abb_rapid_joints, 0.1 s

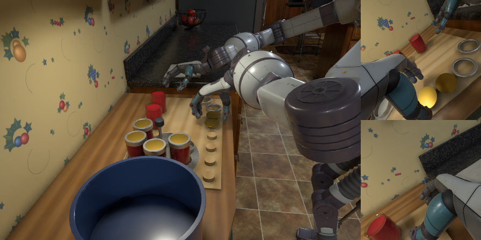R joints 81 35 -82 102 9 -48 135, 812 55 85, 35 73 -58, 90 -43 0, 78, tips 22 9 153, 30 107 155, 6 107 154. L joints 77 66 -77 134 31 -75 77, 567 231 62, 2 0 -100, -100 -6 -2, 78, tips 21 -8 153, 34 -107 155, 9 -108 155. Torso joints 495. Base. Camera 312 1083 551, 36 -79 -50, -92 -40 -4
T_ROB_R: MoveAbsJ [81.3,34.9,-81.6,101.7,8.9,-48.5,135.4], vmax, fine, tool0;
T_ROB_R: g_MoveTo 77.7;
T_ROB_R: Set_thumb [22.0,8.7,152.8];
T_ROB_R: Set_index [30.0,106.8,154.7];
T_ROB_R: Set_middle [5.8,106.8,154.2];
T_ROB_L: MoveAbsJ [76.9,66.5,-76.7,134.3,30.7,-75.1,76.9], vmax, fine, tool0;
T_ROB_L: g_MoveTo 78.5;
T_ROB_L: Set_thumb [21.3,-8.3,153.5];
T_ROB_L: Set_index [33.6,-106.6,154.9];
T_ROB_L: Set_middle [8.6,-107.8,154.8];
Set_torso [494.8];
Set_base [0.0,0.0,0.0];

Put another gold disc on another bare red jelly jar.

T_ROB_R: g_MoveTo 77.9;
T_ROB_R: Set_thumb [21.8,8.7,152.8];
T_ROB_R: Set_index [30.0,107.5,154.4];
T_ROB_R: Set_middle [5.9,106.6,154.2];
T_ROB_L: MoveAbsJ [75.5,66.1,-77.2,133.7,28.9,-74.3,77.5], vmax, fine, tool0;
T_ROB_L: g_MoveTo 75.5;
T_ROB_L: Set_thumb [21.3,-10.3,153.5];
T_ROB_L: Set_index [33.6,-104.6,154.9];
T_ROB_L: Set_middle [8.6,-104.8,154.8];
Set_base [0.0,0.1,0.0];
